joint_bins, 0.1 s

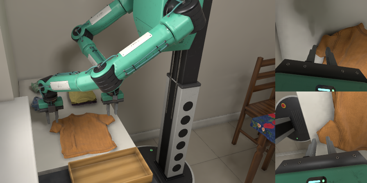R joints 52 15 -112 106 44 -74 14, 304 5 829, 0 0 -100, 100 1 0, 29. L joints 57 4 -93 56 65 -68 -33, 609 -17 826, -1 0 -100, -100 0 1, 29. Torso joints 838. Base. Camera 679 1141 1633, -36 -80 -49, -92 38 7

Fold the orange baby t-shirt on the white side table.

126 128 127 125 127 130 127 68 126 126 128 124 128 130 126 66 128 128 128 128
